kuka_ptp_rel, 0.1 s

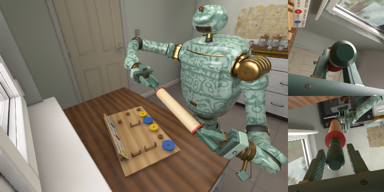R joints 121 39 -113 106 -8 36 78, 486 15 255, -6 95 -30, -99 -8 -6, 43. L joints 6 17 32 113 136 -80 -122, 468 309 161, 65 -73 23, 1 31 95, 25. Torso joints 250. Base. Camera 807 528 520, -41 -78 -48, -87 49 -5

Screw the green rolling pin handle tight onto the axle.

R: PTP_REL {A1 -2.06, A2 0.52, A3 2.68, A4 0.10, A5 -4.23, A6 0.07, A7 -8.20}
L: GRIP(0.9)
